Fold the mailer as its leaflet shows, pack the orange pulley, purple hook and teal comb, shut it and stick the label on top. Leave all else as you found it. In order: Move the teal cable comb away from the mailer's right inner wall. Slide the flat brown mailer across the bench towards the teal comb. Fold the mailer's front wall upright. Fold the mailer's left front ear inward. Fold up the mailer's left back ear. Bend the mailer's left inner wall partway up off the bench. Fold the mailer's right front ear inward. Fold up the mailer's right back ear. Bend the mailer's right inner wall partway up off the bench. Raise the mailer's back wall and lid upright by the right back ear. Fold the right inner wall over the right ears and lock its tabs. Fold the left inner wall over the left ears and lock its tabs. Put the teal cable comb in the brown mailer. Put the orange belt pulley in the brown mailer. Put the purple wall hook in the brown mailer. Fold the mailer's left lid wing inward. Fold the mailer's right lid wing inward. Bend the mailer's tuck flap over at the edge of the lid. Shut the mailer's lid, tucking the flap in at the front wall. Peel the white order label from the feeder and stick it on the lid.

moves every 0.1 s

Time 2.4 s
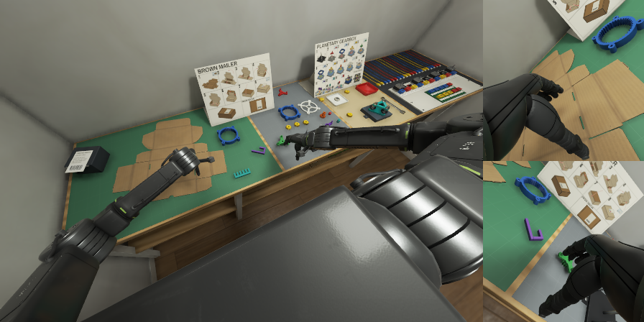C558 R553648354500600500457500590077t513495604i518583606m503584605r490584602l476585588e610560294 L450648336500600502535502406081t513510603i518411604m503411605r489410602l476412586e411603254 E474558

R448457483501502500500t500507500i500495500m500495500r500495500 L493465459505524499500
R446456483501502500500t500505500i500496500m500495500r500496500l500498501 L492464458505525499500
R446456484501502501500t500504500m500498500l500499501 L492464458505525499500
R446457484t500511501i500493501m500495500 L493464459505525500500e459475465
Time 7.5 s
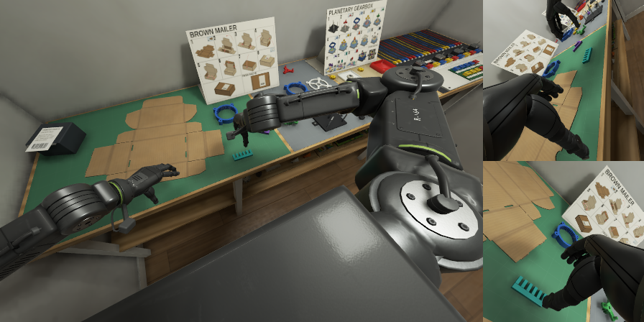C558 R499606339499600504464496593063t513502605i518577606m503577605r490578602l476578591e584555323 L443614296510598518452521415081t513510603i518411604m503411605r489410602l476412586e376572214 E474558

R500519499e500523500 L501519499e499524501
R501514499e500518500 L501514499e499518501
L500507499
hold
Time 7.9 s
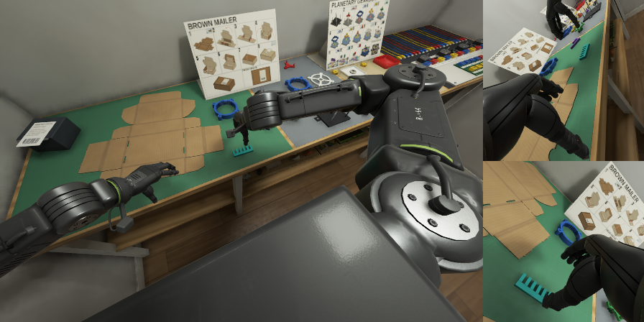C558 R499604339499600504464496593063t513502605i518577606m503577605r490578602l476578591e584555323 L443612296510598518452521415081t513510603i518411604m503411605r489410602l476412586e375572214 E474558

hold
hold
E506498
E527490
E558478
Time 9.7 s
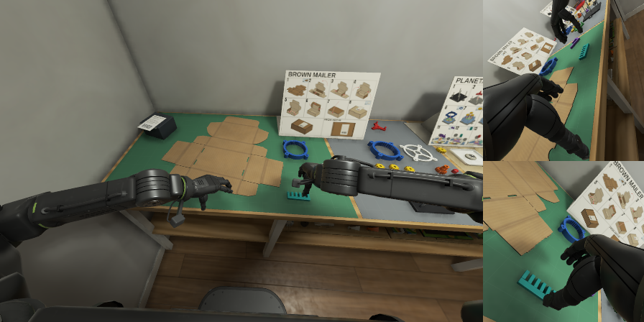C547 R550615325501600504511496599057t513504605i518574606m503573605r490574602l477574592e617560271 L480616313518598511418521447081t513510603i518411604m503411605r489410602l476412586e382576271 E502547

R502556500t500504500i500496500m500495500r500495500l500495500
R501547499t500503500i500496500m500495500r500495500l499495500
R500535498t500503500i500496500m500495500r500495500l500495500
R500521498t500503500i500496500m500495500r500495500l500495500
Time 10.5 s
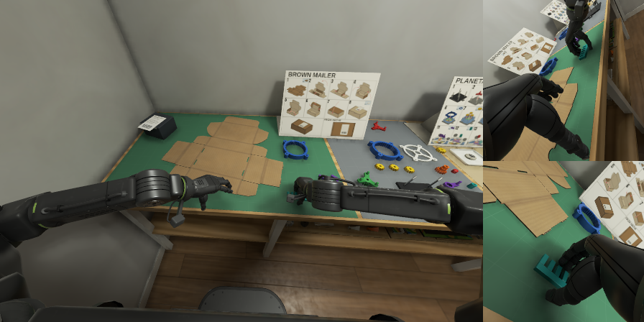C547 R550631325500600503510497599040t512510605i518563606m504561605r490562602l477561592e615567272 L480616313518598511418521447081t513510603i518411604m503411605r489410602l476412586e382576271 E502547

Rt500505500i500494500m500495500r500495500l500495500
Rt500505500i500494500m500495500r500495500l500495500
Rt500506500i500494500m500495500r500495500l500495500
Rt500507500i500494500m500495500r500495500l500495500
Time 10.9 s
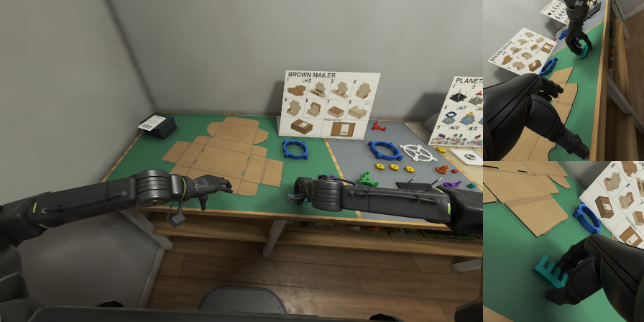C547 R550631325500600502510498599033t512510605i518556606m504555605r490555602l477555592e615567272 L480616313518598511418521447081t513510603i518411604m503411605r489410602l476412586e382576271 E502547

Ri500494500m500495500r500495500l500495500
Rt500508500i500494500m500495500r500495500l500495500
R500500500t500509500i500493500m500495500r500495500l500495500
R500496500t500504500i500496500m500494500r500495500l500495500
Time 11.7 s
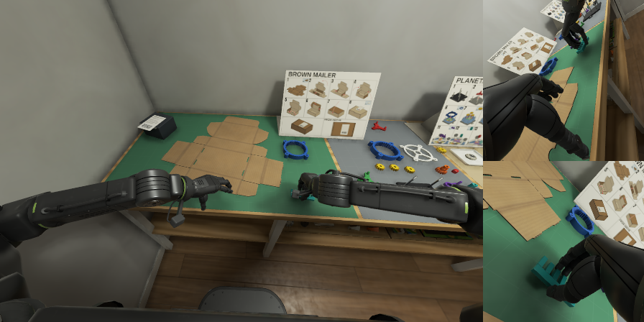C547 R553624324501600503510497599023t513515605i517551606m503550605r489548603l477546592e617565269 L480616312518598511418521447081t513510603i518411604m503411605r489410602l476412586e382576271 E502547

R552481492t500522495m500495498r501496498
R562492487i500488495
R564500483i500487495m501494497r500499500
R553514482
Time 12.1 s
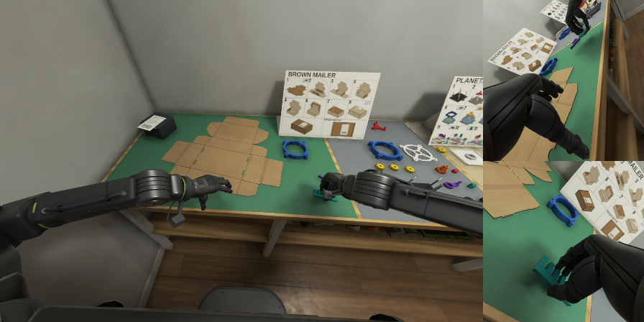C547 R572622321500600503510497599023t513515605i518551606m504550606r490547602l477546592e625561251 L480616313518598511418521447081t513510603i518411604m503411605r489410602l476412586e382576271 E502547

R538526484
R521530489
R509526494
R503516497t500521495r501497499
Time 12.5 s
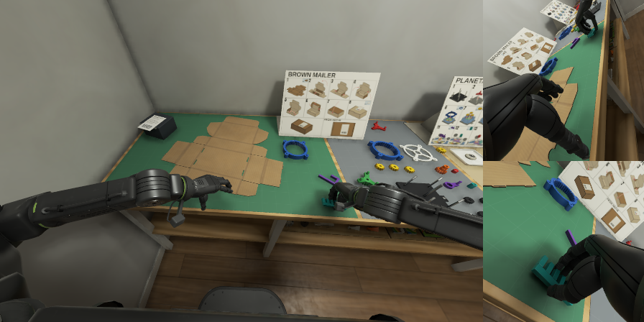C547 R579630318500600503510497599023t513515605i519550606m504550606r489547602l477546592e627561242 L480616313518598511418521447081t513510603i518411604m503411605r489410602l476412586e382576271 E502547

hold
Rr500499500
hold
Rr500500501
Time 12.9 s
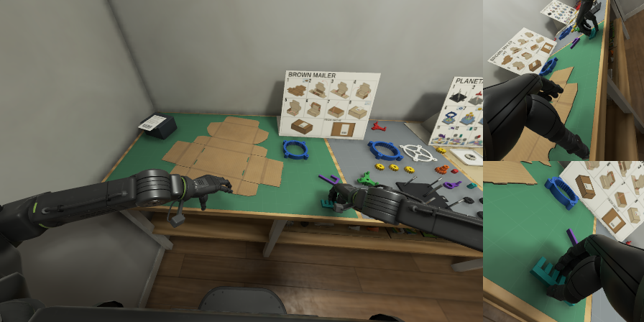C547 R579631318502600503510497599023t513515605i519550606m504550605r489547601l477546592e628561243 L480616313518598511418521447081t513510603i518411604m503411605r489410602l476412586e382576271 E502547

hold
Rt499511498i499494498m500497499r500500501
Rt499500500i500499500m500500501r500499500
R500500499t500499500i500501500m500501500r500501500l500501500
R500496498t500499500i500502500m500502500r500502500l500502500
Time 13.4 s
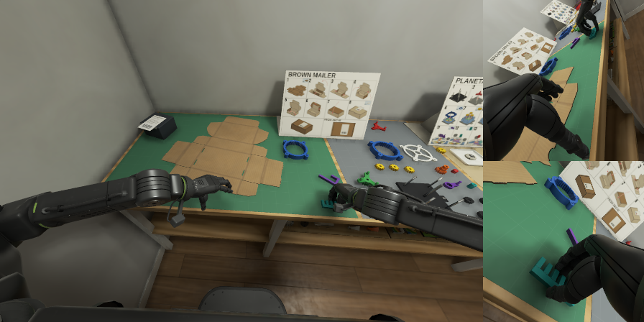C547 R579631318501600503510497599026t513512605i519551606m504551606r489547600l477546592e627561243 L480616313518598511418521447081t513510603i518411604m503411605r489410602l476412586e382576271 E502547

R500483500t500499500i500503500m500503500r500504501l500503500
R500464502t500498500i500503500m500503500r500504501l500504500
R492452507500497501500t500495499i500511499m500511499r500510501l500509500
R479449512500492500500t500493499i500515499m500514499r500515501l500519500
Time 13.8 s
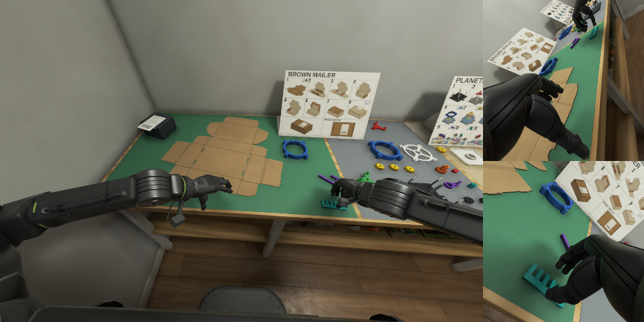C547 R579623318500600503510497599034t513510605i519556606m504556606r489553601l476552592e628559241 L480616313518598511418521447081t513510603i518411604m503411605r489410602l476412586e382576271 E502547

R464457519500486500500t500490500i499518500m500518500r500518501l500523500
R452468525500482500500t499487500i499518500m500518500r500521500l500522498e491494545
R444477530500479500500t500485499i499517500m500518500r500516500l500517495
R441483533499477500500i500513499m500516500r500519500l501511495
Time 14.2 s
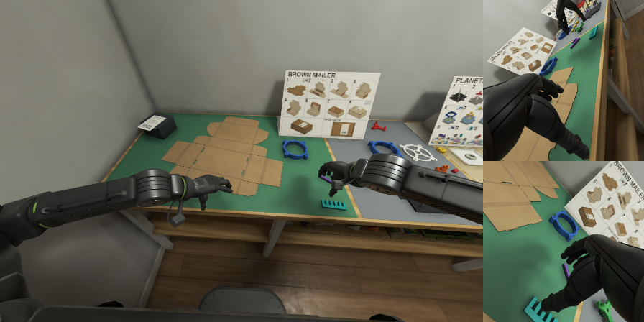C547 R566611326500600503493497600072t513495604i518580606m504579606r489577602l476580590e625558252 L480616313517598511418521447081t513510603i518411604m503411605r489410602l476412586e382576271 E502547

R439486534499476500500t500494499i500508499r500513500l501507496
R439490535500476500500i500504499l500506497
R439493535500476500500l499505497
R439496536500476500500l499504498e463497555
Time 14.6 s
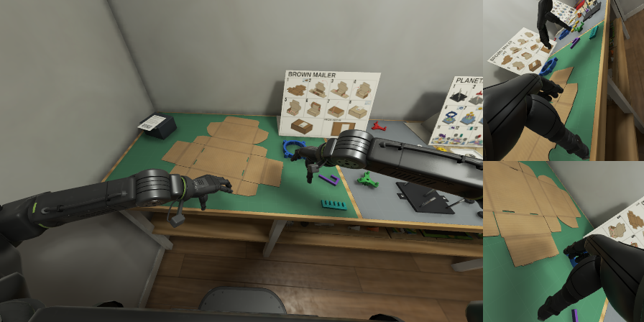C547 R547607337500600501467499594081t513489603i518589604m504589606r489590603l477586587e617557271 L480616313517598511418521447081t513510603i518411604m503411605r489410602l476412586e382576271 E502547

R438500536500476500500e459497553
R438503536501476500500
R439506535500476500500
R439507535500476500500
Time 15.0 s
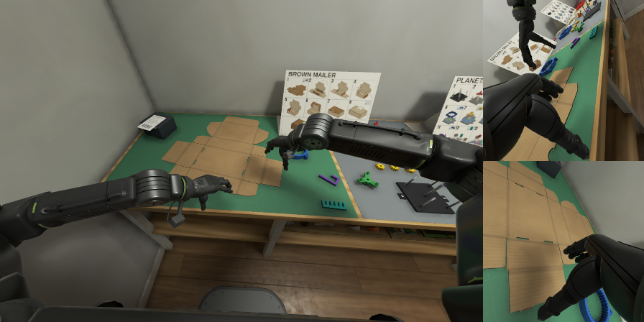C547 R527608349501600500443500582081t513489603i518589604m504589606r489590602l476588586e603556288 L480616312517598511418521447081t513510603i518411604m503411605r489410602l476412586e382576271 E502547

R439509535500476501500
R439509536501477501500
R440509536501477501500
R440509536501477500500
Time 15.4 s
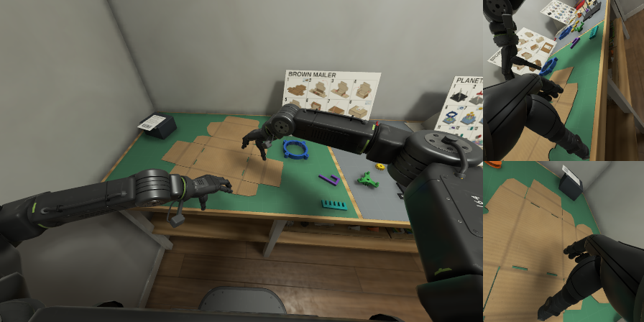C547 R508611360501600499423501564081t513489603i518589604m504589606r489590602l476588586e584559300 L480616312517598511418521447081t513510603i518411604m503411605r489410602l476412586e382576271 E502547

R450508529501480500500
R468505518
R485503508501494501500
hold
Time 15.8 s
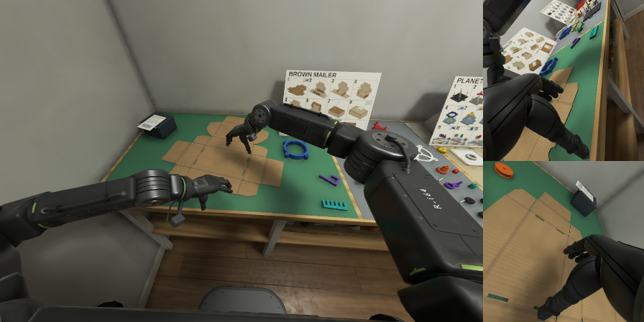C547 R495613368501600499413501550081t513489603i518589604m504589606r489590602l476588586e569563305 L480616312518598511418521447081t513510603i518411604m503411605r489410602l476412586e382576271 E502547

hold
hold
R501499499500500500500
Re498506500
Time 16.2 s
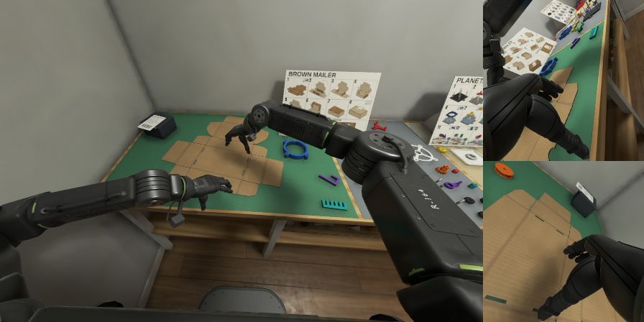C547 R495613368500600500413500550081t513489603i518589604m504589606r489590602l476588586e568564305 L480616312518598511418521447081t513510603i518411604m503411605r489410602l476412586e382576271 E502547

Re497515499
Re497522497
Re495527496
Re494523497
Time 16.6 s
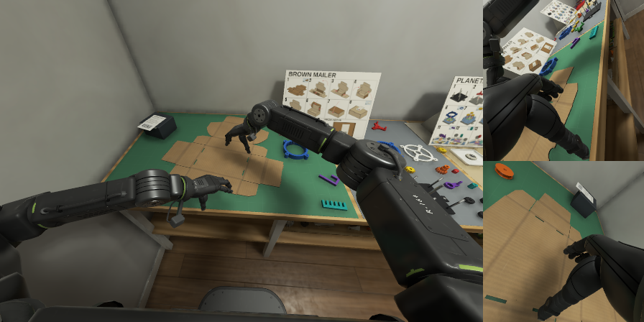C547 R495613368500600500413500549081t513489603i518589604m504589606r489590602l476588586e567569305 L480616312518598511418521447081t513510603i518411604m503411605r489410602l476412586e382576271 E502547

hold
hold
hold
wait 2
Rm499498500
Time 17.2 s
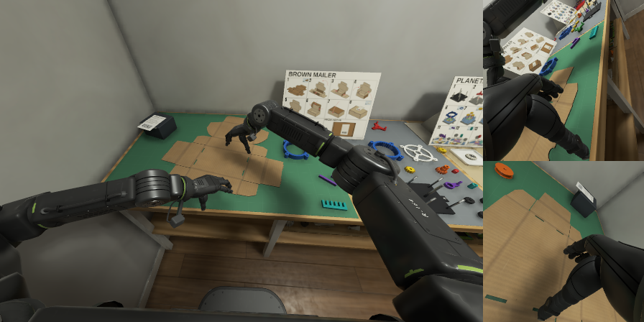C547 R495613368500600500413500550081t513489603i518589604m504589606r489590602l476588586e567573304 L480616312518598511418521447081t513510603i518411604m503411605r489410602l476412586e382576271 E502547

Ri498500500m499480498r500489501l500497502
Ri496500500m500457483r501462494l501480506
Ri496500499m502456467r502447470l505453495
Rm502472465r502460454l506450470
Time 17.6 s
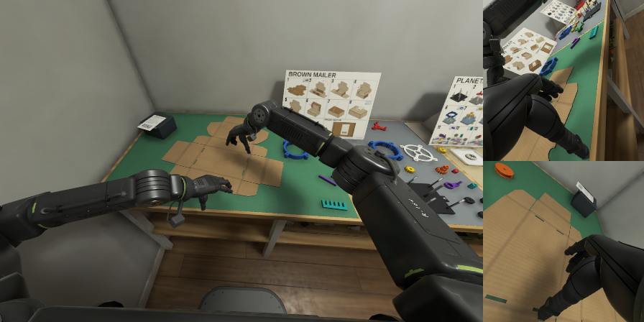C547 R495613368500600500413500550066t513489603i514588604m504547588r490550594l478563591e567573304 L480616312518598511418521447081t513510603i518411604m503411605r489410602l476412586e382576271 E502547

Rm501489478r501484463l504469461
Ri499501500r501498485l501492472
Rm500499494l500500490
Rr500500498
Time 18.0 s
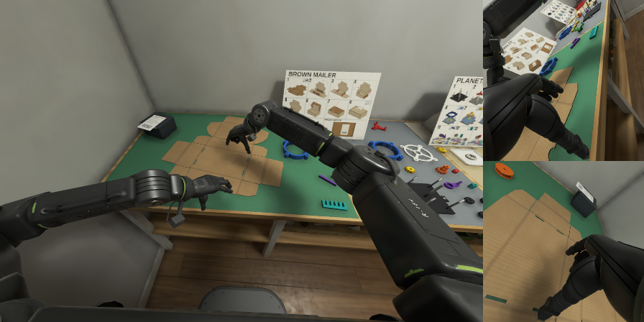C547 R495613368500600500413500550062t513489603i513590604m505537566r492533559l482532553e567573304 L480616312518598511418521447081t513510603i518411604m503411605r489410602l476412586e382576271 E502547

Rr500501497l500501497
Lm500503500
Rl500500499 Li498500500m500520498r500513501l500504502
Rl501500500 Li496500500m501543483r500537494l502524506
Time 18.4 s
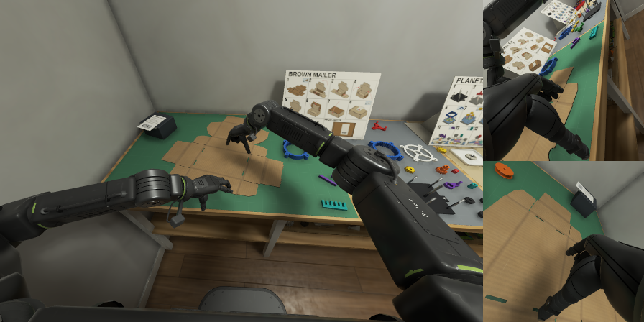C547 R495613368500600500413500550062t513489603i513589604m505537563r492534556l482533550e567573304 L480616312518598511418521447081t513510603i517411604m503417605r490413603l476413586e382576271 E502547

Li496500500m502546463r502552471l505549493
Li497500500m501528464r502539456l506549469
Lm501510479r502518465l504526462
Lm500502493r501503484l501506472
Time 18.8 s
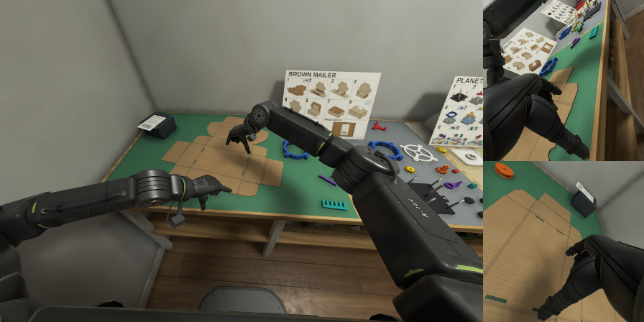C547 R495613368500600500413500550062t513489603i513589604m505537563r492534556l483533550e567573304 L480616312518598511418521447061t513511603i513411604m505463567r491466562l482468562e382576271 E502547

Lm500501495r500500497l500499490
R501501499 L502500499t500499500i500501500r500499496l500500496
R497511503500498500500 L512508495502498498500t500493501i500506501
R493525508500496499500 L524518490504496494500t500490499i500511496
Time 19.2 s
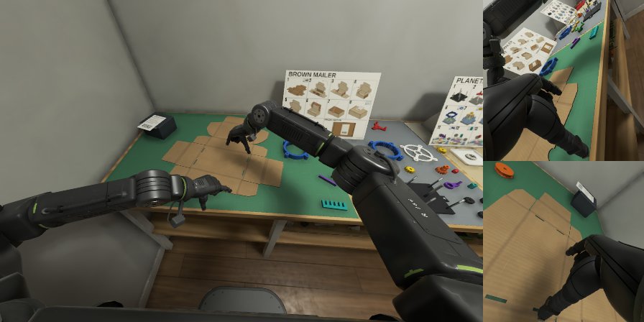C547 R495614368500600500413500549062t513489603i513589604m505537563r492534556l483533550e566573304 L480617312518598512418521447057t513508604i513414604m505464562r492466556l482467551e382577271 E502547

R490536512499495499500 L534527484506494492500t500488494i500515489
R490541513500495499500 L538529479507493490500t500487487i500513487
R492537509500496499500 L530522481506494492500t500490488i500509491
R495531505 L518512487t500493493i500503497
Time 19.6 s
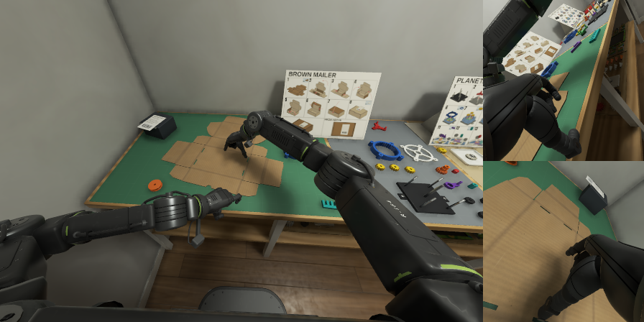C547 R492624372501600499411502545062t513489603i513589604m505537563r492534556l483533550e556577304 L490624308525595518423531444033t513493595i513431593m505464562r492466556l482468550e389591270 E502547

R498524501 L508505493i500502499
R500518499 L503501497t500499499i501503499
R507512492501498500500 Lt500497499i501506499m500500499r500500499l500499499
R514506483500496500500 Lt500498499i500500501m501500500r500501500l501500500
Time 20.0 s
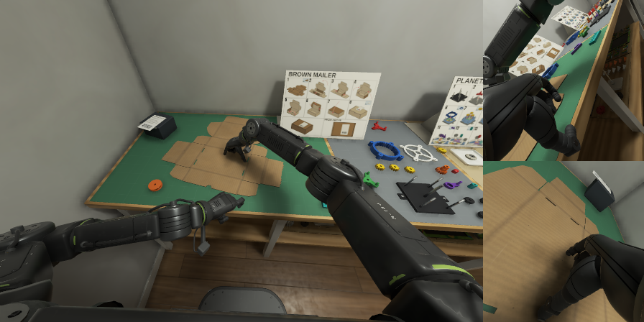C547 R491632373501600499410502543062t512489603i512590603m505537563r492534556l483533550e553580304 L493626306527594521426534443025t513488591i514436591m505464562r492466555l482467550e390594269 E502547

R521505475500494499500 Lt500499500r500501500
R525504471499493499500i502496502 Li499498500m500500501r500500501
R526504469499492500500 Lr500499500
R526504468499492500500t502499500i502494503
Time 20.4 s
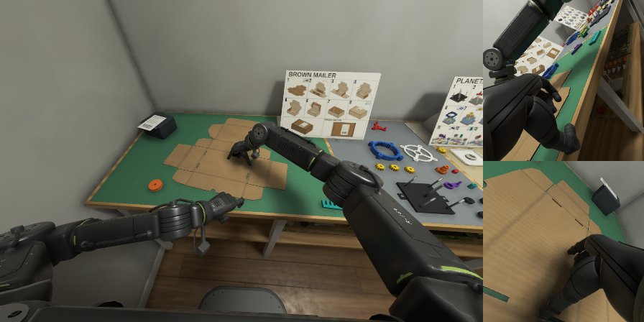C547 R497632366502600500407502537062t511490603i511593602m505537563r492534556l483533550e565583301 L493626306527594521426534443025t513487591i513435591m505464563r492466556l483468550e390594269 E502547

R526505468499492500500i503493503e538505488
R526505468499492500500t503499500
R527505468499492500500i503492503
R527505468499491500500
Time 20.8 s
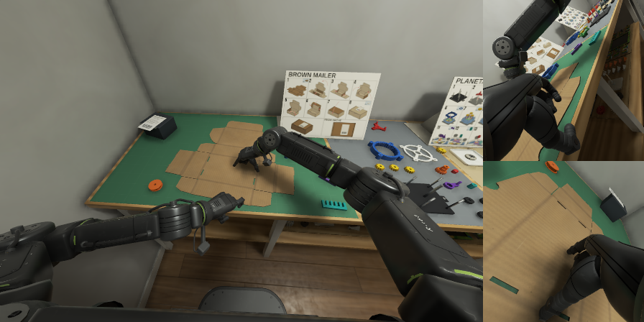C547 R505632357502600501404501529062t511490603i512592603m505537563r492534556l483533550e577584298 L493627306527594521426534443025t513487591i513435591m505464563r492466556l483468550e390594269 E502547

R527505468499491499500t504499500i502491503
R526505469498492499500
R520509476498494499500i502491504
R512514486t504499500i503490504
